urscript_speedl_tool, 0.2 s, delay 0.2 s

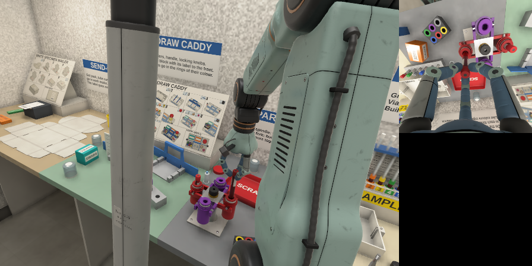R 142 401 552, 1 100 0, -36 0 93, 13, tips 0 -15 146, 12 7 146, -12 7 146. Base. Camera 1474, 4 44 90, 100 -8 0

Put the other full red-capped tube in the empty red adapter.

speedl(in_tool([0.000, 0.001, 0.010, 0.00, 0.00, 0.00]), a=5)
rq_move(255)
set_thumb([0.000, 0.000, 0.000])
set_index([0.000, 0.000, 0.000])
set_middle([0.000, 0.000, 0.000])
set_base([0.000, 0.000, 0.00])
